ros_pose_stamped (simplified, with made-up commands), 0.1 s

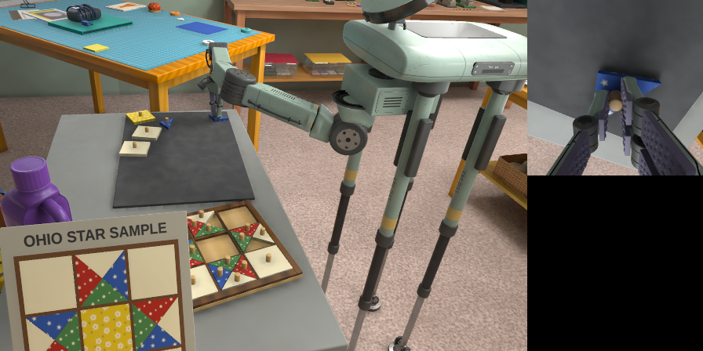R 527 -543 43, 0 0 -100, 39 -92 0, 10. Base. Camera 798 1024 750, -25 -81 -53, -96 25 7
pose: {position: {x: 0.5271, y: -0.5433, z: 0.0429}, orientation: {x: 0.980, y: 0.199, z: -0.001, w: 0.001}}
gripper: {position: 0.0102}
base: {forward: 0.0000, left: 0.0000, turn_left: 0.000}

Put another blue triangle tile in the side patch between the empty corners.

pose: {position: {x: 0.5271, y: -0.5428, z: 0.0499}, orientation: {x: 0.980, y: 0.199, z: -0.001, w: 0.001}}
gripper: {position: 0.0004}
base: {forward: 0.0001, left: 0.0002, turn_left: 0.000}
